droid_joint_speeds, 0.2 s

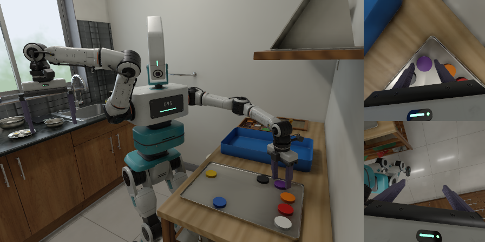R joints 136 -4 65 106 38 97 63, 139 -507 359, 0 0 -100, 0 -100 0, 128. L joints 86 21 -91 43 -98 86 -84, 641 264 32, 4 12 -99, 95 -31 1, 67. Torso joints 331. Base. Camera 1034 -586 614, -76 57 -32, 61 79 -3

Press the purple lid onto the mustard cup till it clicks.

[0.00, 0.00, 0.00, 0.00, 0.00, 0.00, 0.00, 0.00, -0.09, -0.05, -0.02, -0.09, -0.02, -0.09, -0.03, 0.64, 0.000, 0.000, 0.000, 0.00]
